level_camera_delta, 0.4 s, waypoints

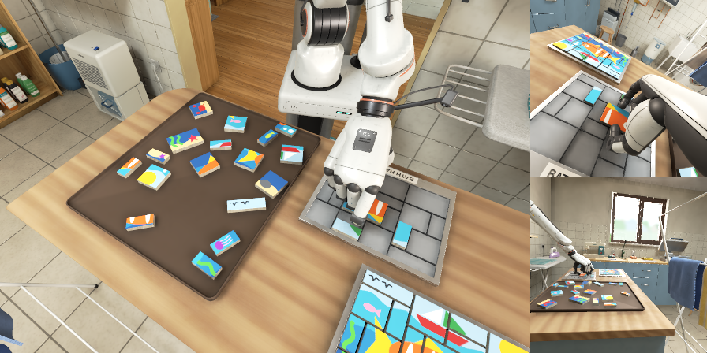R 213 511 328, 18 98 -10, -50 0 -87, 27, tips 24 33 156, 23 100 157, 9 64 89, -15 61 80, -32 59 73. Base. Camera 526, 0 78 63, 100 0 0

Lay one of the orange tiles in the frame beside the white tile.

R500501500500500500499t500499501i500500500m500500501r500500500l501500500
